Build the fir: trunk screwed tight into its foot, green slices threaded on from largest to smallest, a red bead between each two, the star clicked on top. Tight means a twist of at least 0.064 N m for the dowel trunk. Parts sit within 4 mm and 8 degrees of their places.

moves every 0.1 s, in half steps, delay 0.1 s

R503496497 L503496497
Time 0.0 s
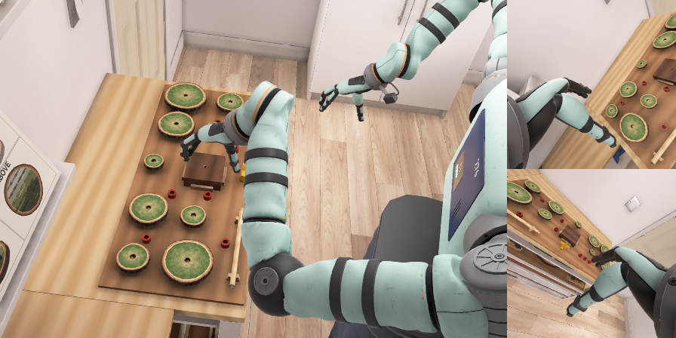C545 R577703506500600500405500532080t513490603i518589604m503590605e645604516 L498681434500600500595500468081t513510603i518411604m503411605e526664357

hold
Ri501500500
Rm501500500
Ri502500500m502500500
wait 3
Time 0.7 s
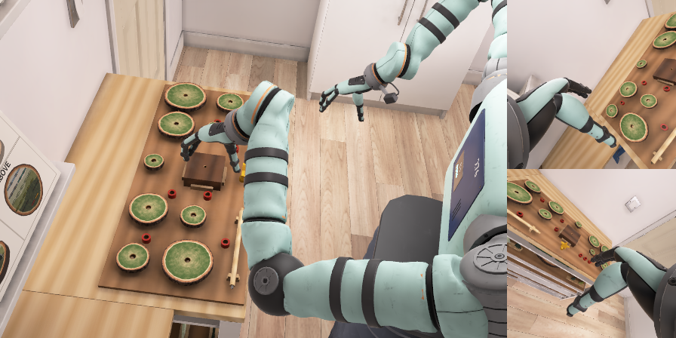C545 R577703506500600500405500532080t513490603i520589604m505590605e645604516 L499681434500600500595500468081t513510603i518411604m503411605e526664357

hold
R500494497i500499500 Lt500499500
R500484497t500506501i500491501m500494500 Lt500494501i500506501m500506500
R503470497t500511501i500486501m500488500 L500496497t500489501i500511501m500512500
R503456497t500512501i500486501m500488500 Lt500485501i500512501m500512500
R503450497t500512500i500488500m500488500 L501496496t500487500i500511500m500512500
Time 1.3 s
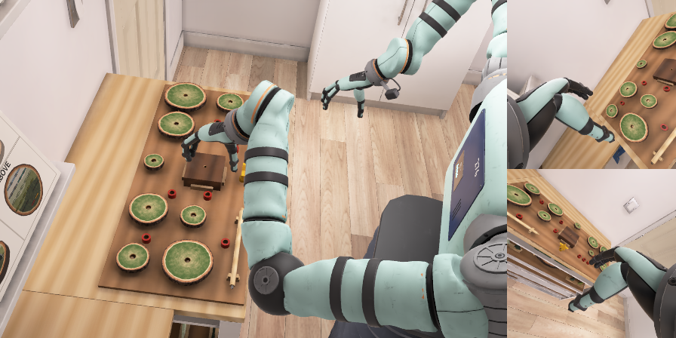C545 R577699506500600500405500532070t513497605i520578605m505582605e642599514 L498680434500600500595500468071t513503604i518419606m503418605e526664357

R503462497t500511500i500489500m500488500 Lt500488500i500511500m500512500
R504476498t500512500i500495500m500488500 Lt500495500i500511500m500511500
R504488498t500506500i500495500m500495500 Lt500494500i500504500m500505500
Rt500504500m500495500 Lt500498500m500500499
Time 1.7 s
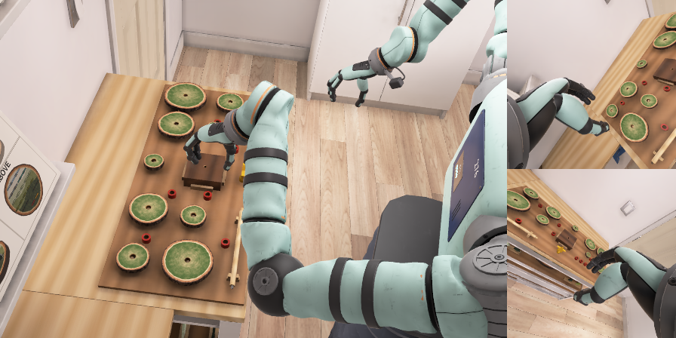C545 R577693506500600500405500532044t513510605i520567606m505568605e640589509 L498680434500600500595500468046t513491605i518432606m504432605e526664357

Rt500502500m500498500 Lt500487498i500505499m500503499
Rt501516498i499492499m500491498 Lt500499500i500502500m500502500
Rt500501500i500499500m500499500 Lt500491499i500507499m500504500
Rt500499500 Lt500504500i500499500m500501500
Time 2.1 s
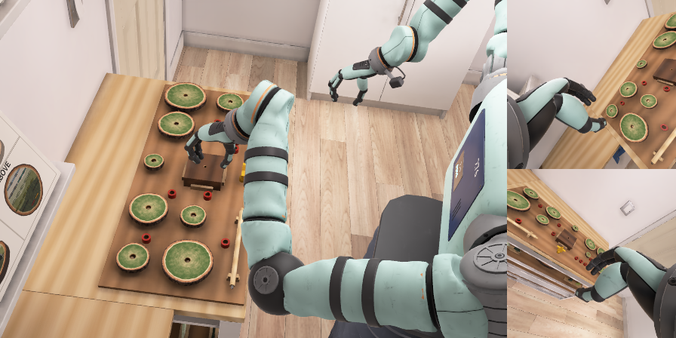C545 R577693506500600500405500532031t513518604i519562605m505562605e640588509 L498680434500600500595500468037t513484604i518435605m504434605e526664357

R501494496 L502496494t500503500
R502492494 L503494493m500499500
R502494494t500499500
hold
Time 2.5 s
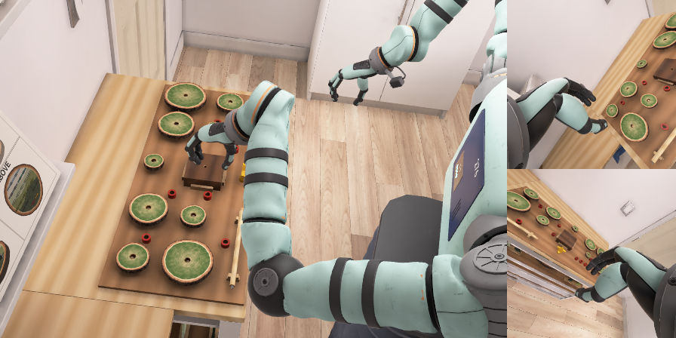C545 R577692506500600500405500532037t513514604i520564606m505564605e640588509 L499680433500600500595500468039t513486604i518435605m504435605e526664357

hold
hold
B501496501
B503488504
B506479507
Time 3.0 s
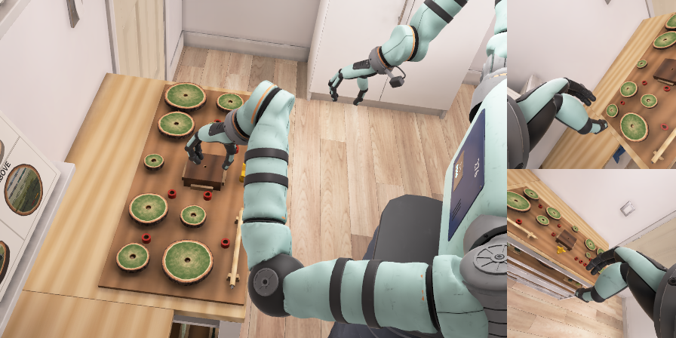C545 R577692506500600500405500532037t513514604i520564606m505565605e640588509 L499680434500600500595500468040t513487604i518434605m504434605e526664357

B508471509
B510463511
B513456513
B515451515
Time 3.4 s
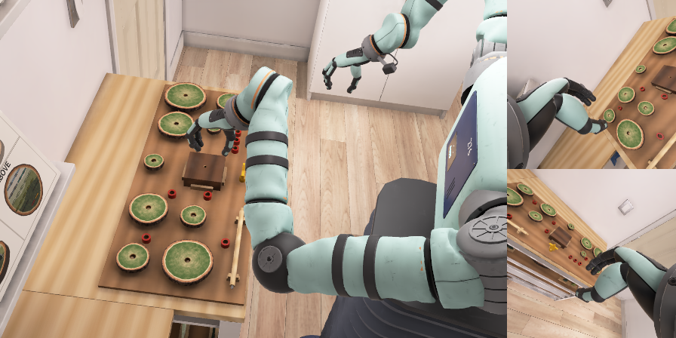C545 R574692519500600500404500529037t513514604i520564606m505565605e637588523 L498680445500600500596500471040t513487604i518434605m504434605e528664368

B516446517
B517441519
L501496498 B518438519
B518436520
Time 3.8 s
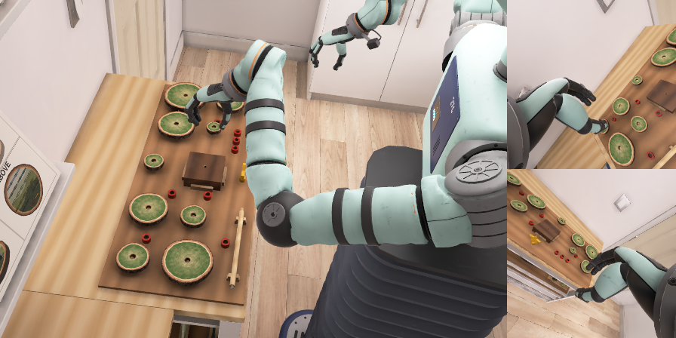C545 R568692540500600500403500524037t513514604i520564606m505565605e631588548 L496680462500600500597500476040t513487604i518434605m504434605e529664388

B518435520
B519435520
B519436520
B517439519
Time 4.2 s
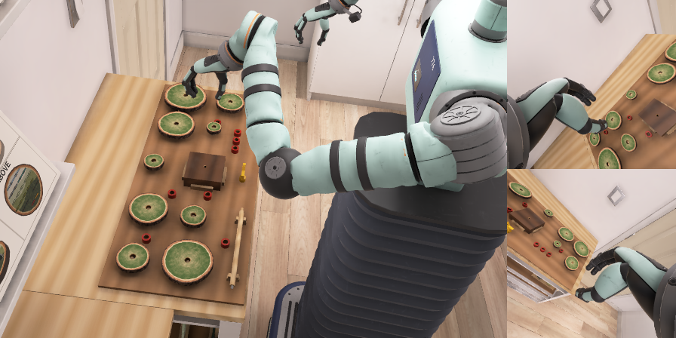C545 R559692571500600499402500518037t513514604i520564606m505565605e622588579 L492680488500600500598500483040t513487604i518434605m504434605e531664413

B516443517
B515448516
B513454515
B511460512
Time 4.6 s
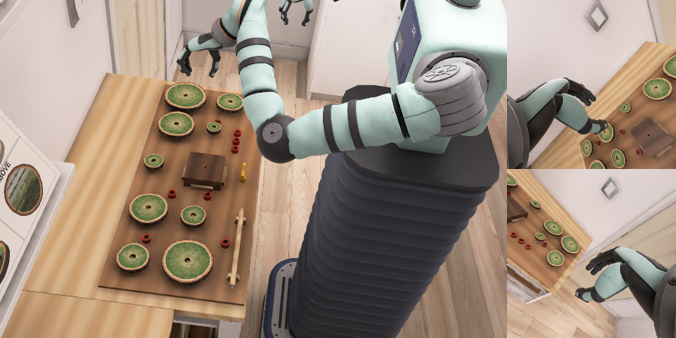C545 R551692591500600499401500513037t513514604i520564606m505565605e612587605 L488680505500600500599500487040t513487604i518434605m504434605e530664434

B509467510
B507475508
B505484505
B503492502
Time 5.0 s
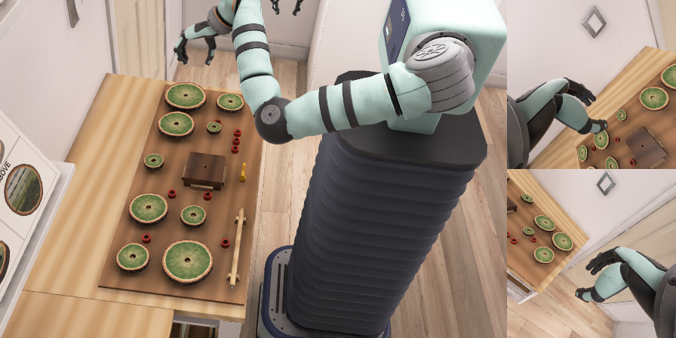C545 R545692605500600499400500509037t513514604i520564606m505565605e606587621 L485680517500600500600500491040t513487604i518434605m504434605e530664447

hold
hold
hold
hold
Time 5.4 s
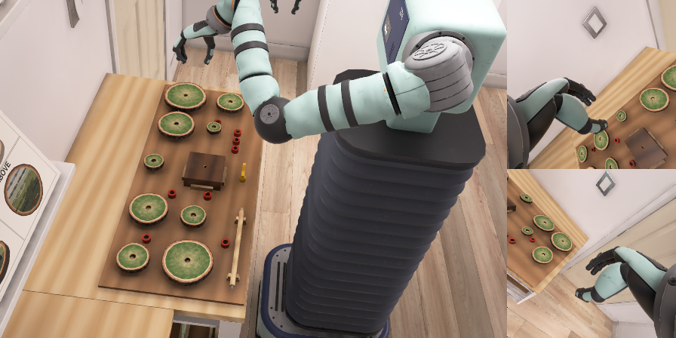C545 R545692605500600500400500509037t513514604i520564606m505565605e605587623 L485680517500600500600500491040t513487604i518434605m504434605e529664448

hold
hold
hold
hold
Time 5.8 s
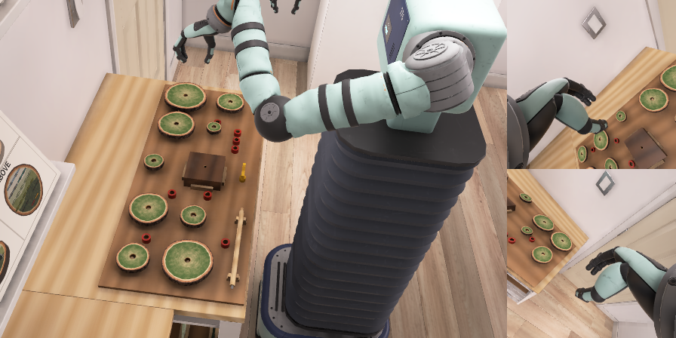C545 R545692606500600499400500509037t513514604i520564606m505565605e605588623 L485680518500600500600500491040t513487604i518434605m504434605e529664449

hold
hold
R501500498 L503500497
R503510500e511524509 L503510500e504520508
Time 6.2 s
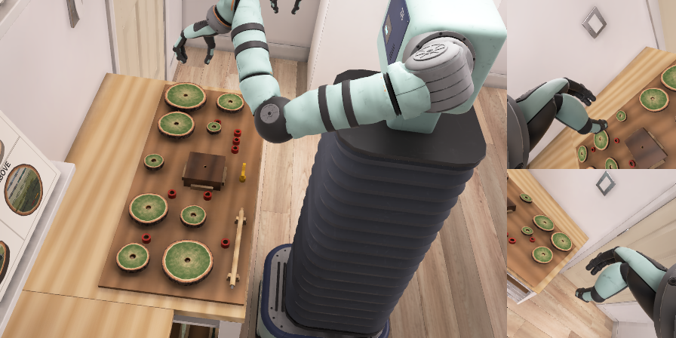C545 R545692605500600500400500509037t513514604i520564606m505565605e605588623 L485680517500600500600500491040t513487604i518434605m504434605e529664449

R503522500e517540511 L502522501e507540511
R501534498e514550508 L501534498e506554512
R501540498e509554508 L503540497e507560511
R501548496e508562512 L503550497e510562510
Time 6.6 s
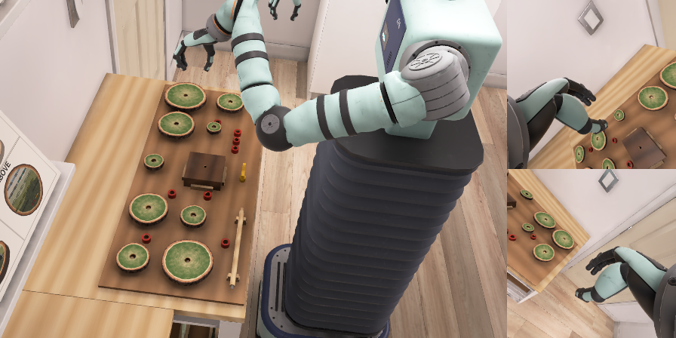C545 R545699606500600499400500509037t513514604i520564606m505565605e608596625 L485687518500600500600500491040t513487604i518434605m504434605e531672450

R501542496e504554508 L501544496e507556511
R503536497e502542501 L501536498500500500500e504552511
R503534497e500538500 L501536498e503552513
R503536497e498540499 L503538497e504554511
